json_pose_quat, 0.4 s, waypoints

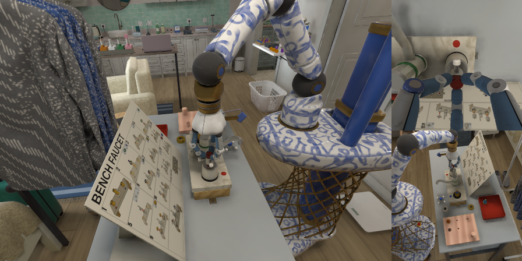R 440 282 155, 0 0 -100, 37 93 0, 17, tips 0 -16 146, 14 8 147, -15 9 146. Base. Camera 446 729 536, 6 -83 -56, -100 -4 -4
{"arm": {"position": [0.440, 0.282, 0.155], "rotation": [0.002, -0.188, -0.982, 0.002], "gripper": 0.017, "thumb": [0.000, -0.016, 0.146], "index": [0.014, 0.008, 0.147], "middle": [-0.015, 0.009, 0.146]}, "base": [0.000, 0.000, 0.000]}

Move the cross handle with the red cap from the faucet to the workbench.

{"arm": {"position": [0.433, 0.292, 0.186], "gripper": 0.002, "thumb": [0.000, -0.009, 0.143], "index": [0.004, 0.002, 0.142], "middle": [-0.006, 0.004, 0.142]}}
